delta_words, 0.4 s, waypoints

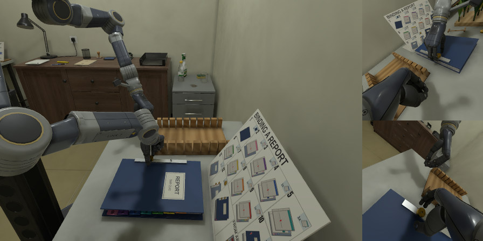R -115 502 628, 0 100 -2, 2 2 100, 42, tips 15 18 124, 24 75 126, 6 75 126, -10 40 66, -22 39 60. L -179 462 809, -20 96 -21, -87 -7 49, 0, tips 15 -42 124, 22 -51 126, 4 -49 125, -12 -51 122, -28 -53 109. Base. Camera 561, 0 48 88, 100 -1 0

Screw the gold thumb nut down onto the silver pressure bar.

R away 1 tipaway 1 ccw 45 close 8t500505500i500495500m500495500r500500500l500500500 L right 0 open 1t501497500i500502499m500500500l500500500 B500500500
